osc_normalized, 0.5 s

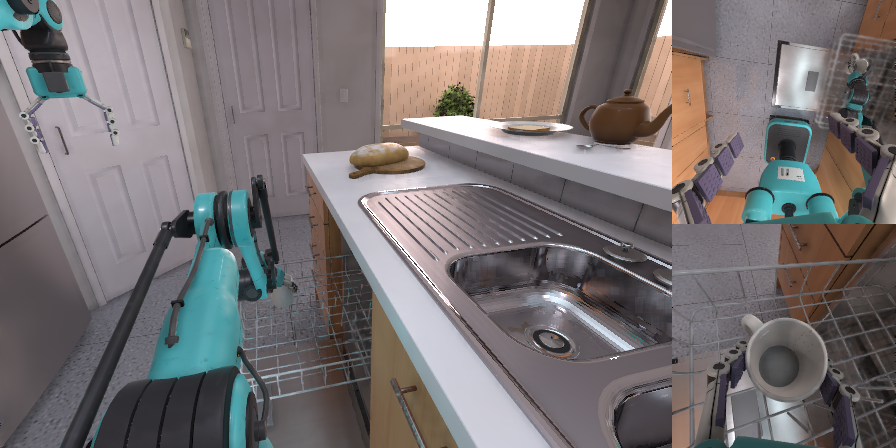R 825 -274 566, 59 -27 -76, -42 -91 0, 76. L 656 123 1118, 0 0 -100, 34 -94 0, 116. Camera -169 -276 1240, 90 -18 -40, -21 -98 -3

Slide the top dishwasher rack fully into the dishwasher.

[0.006, 0.000, -0.001, 0.000, 0.000, 0.000, -0.79, 0.000, 0.000, 0.000, 0.000, 0.000, 0.000, -1.00]
